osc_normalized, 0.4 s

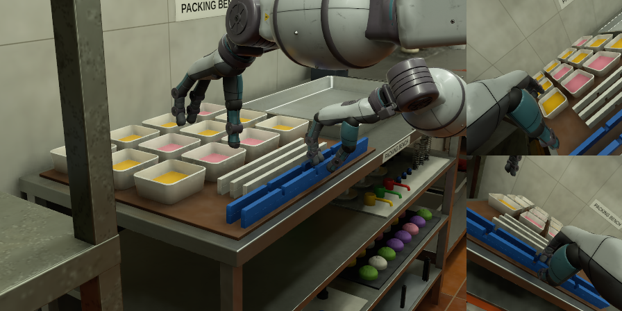R 512 272 55, 26 -1 -97, 97 0 26, 16, tips 21 40 153, 30 77 154, 6 76 154. L 622 535 177, 13 -1 -99, -97 19 -13, 111, tips 21 8 153, 30 -123 155, 5 -124 154. Base. Camera -26 1367 479, 55 -77 -32, -81 -58 0

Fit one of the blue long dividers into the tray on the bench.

[-0.019, 0.004, -0.061, 0.000, 0.000, 0.000, 0.73, 0.000, 0.000, 0.000, 0.000, 0.000, 0.000, 0.000, 0.000, 0.000, 0.000, 0.000, 0.000, 0.000, 0.000, 0.000, -0.87, 0.000, 0.000, 0.000, 0.000, 0.000, 0.000, 0.000, 0.000, 0.000, 0.000, 0.000, 0.000]
